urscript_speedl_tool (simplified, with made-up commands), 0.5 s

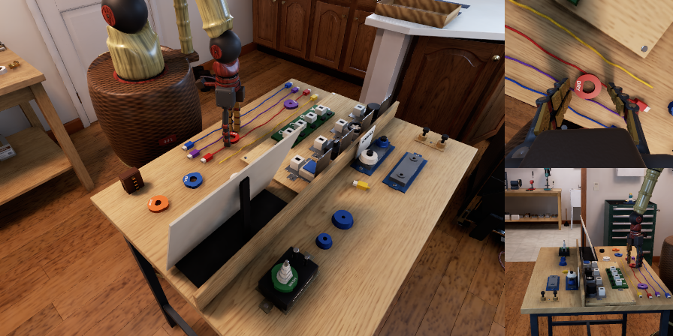R -76 587 790, -1 100 1, -18 0 -98, 72. Base. Camera 612, -1 68 73, 100 1 0

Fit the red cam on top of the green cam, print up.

speedl(in_tool([-0.001, -0.001, 0.002, 0.00, 0.00, 0.00]), a=5)
rq_move(178)
set_base([0.000, 0.000, 0.000])
